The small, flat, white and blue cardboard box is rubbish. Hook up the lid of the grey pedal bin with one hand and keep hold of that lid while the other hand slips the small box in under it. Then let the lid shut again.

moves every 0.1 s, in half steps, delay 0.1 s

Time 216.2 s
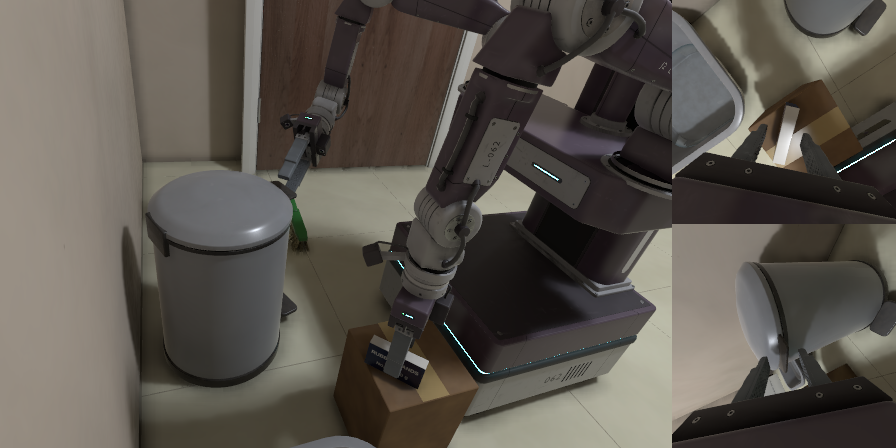C533 R489599433472546416515589543049e525507487 L545631359500600500547500588040e559501363

L500518498
hold
R502498500 L500498500
L500498500500500500475
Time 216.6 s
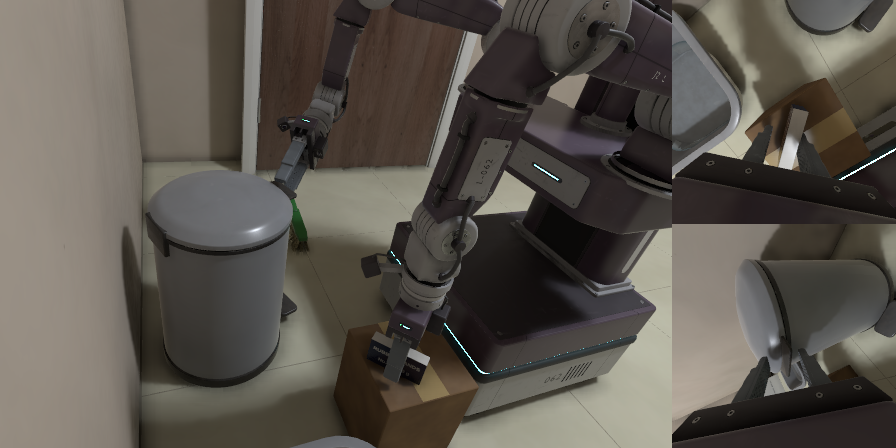C533 R489600432472546416515589543049e525507486 L545634359500600500547501588040e559504363

hold
hold
hold
hold
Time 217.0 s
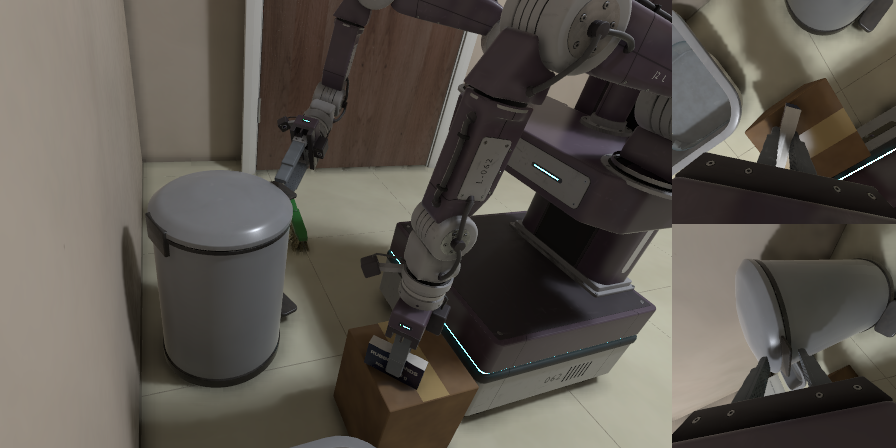C533 R489600432472546416515589543049e525507486 L544634359500600500547500588017e559504363

hold
R500484500 L496480504500502500500
R500468500500500498494 L490458510
R498450498504500492500 L479438517500502504500
R496436496507500484491 L471426525498502510500
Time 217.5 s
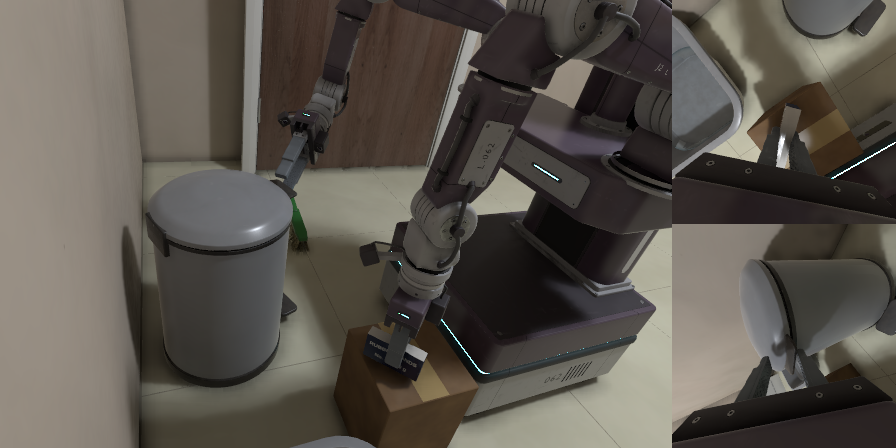C533 R489594432473548416517588544043e526501485 L542626361499600499548501588017e560497366

R490422492509500478500 L461420533497500516500
R484412487511502476491 L453420538497496520500
R479408483513502474500 L448424542499494524500
R473410479513502474492 L444426546501492526500
